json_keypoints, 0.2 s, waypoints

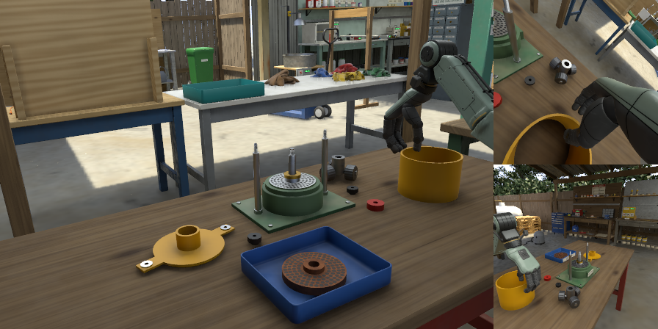R 567 -292 117, -26 8 -96, 92 -27 -27, 45, tips 19 24 149, 27 88 150, 6 88 150, -16 89 145. Camera 217 865 459, 60 -74 -32, -79 -62 -4
{"arm": {"points": [597.7, -301.1, 232.4, 536.7, -282.8, 125.5, 597.3, -300.6, 108.0], "thumb": [19.3, 23.7, 148.7], "index": [26.9, 88.3, 149.8], "middle": [5.6, 88.1, 149.6], "ring": [-15.8, 88.7, 145.2]}}

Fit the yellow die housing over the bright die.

{"arm": {"points": [596.5, -301.3, 202.4, 539.2, -284.1, 94.3, 593.0, -299.9, 78.9], "thumb": [19.3, 27.7, 148.8], "index": [26.9, 83.4, 149.8], "middle": [5.4, 84.9, 149.6], "ring": [-15.8, 83.7, 145.2]}}
